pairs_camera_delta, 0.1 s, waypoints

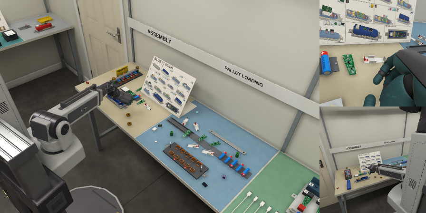R -229 -31 1863, 0 50 86, 100 1 -1, 6, tips 18 30 104, 18 66 106, 6 36 87, -8 31 78, -18 32 70. Base. Camera 2065, -1 -76 -65

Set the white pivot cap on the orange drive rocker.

position x=+40 y=+26 z=-31 rotation rx=-1.3 ry=+11.5 rz=+9.7 grip=-1 thumb thumb_x=+0 thumb_y=+0 thumb_z=+0 index index_x=+0 index_y=+0 index_z=+0 middle middle_x=+0 middle_y=+0 middle_z=+0 ring ring_x=-1 ring_y=+0 ring_z=+0 little little_x=+0 little_y=+0 little_z=+0 | base forward=+0 left=+1 turn_left=+0.0
